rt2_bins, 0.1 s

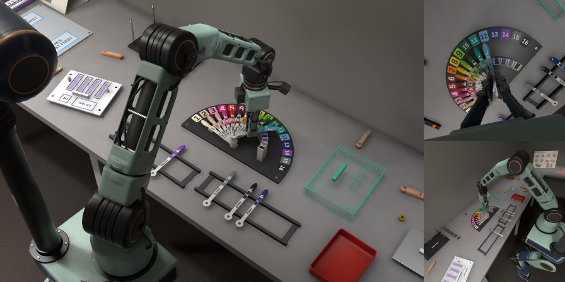R 561 76 75, 0 0 -100, -54 -84 0, 9. Base. Camera -277 -563 1238, 47 45 -76, 69 -72 0

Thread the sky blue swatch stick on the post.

0 128 128 127 128 128 128 255 128 128 128
